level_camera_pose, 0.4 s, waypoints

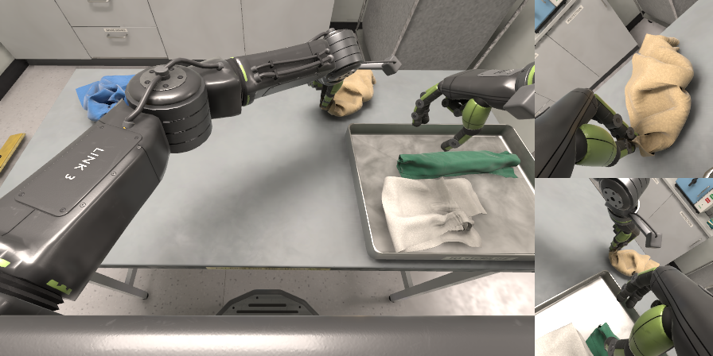R 287 336 304, 0 100 2, -41 -2 91, 46, tips 15 16 125, 24 77 125, 6 77 125, -10 40 66, -22 39 59. L 149 458 519, 1 100 2, -10 3 -99, 0, tips 14 -41 125, 26 -46 124, 8 -50 125, -10 -43 56, -22 -41 51. Base. Head 0 58. Camera 1327, 0 85 53, 100 0 0
R572584326500600502459498591046t500500500i500500500m500500500r500500500l500500500 L537615380501600502490503401000t500500500i500500500m500500500r500500500l500500500 B500500500 E500500

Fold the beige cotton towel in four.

R570584326500600502459498591047m500501500l500500499 L534607379501600502490502401000t505469486i493512495m497514492
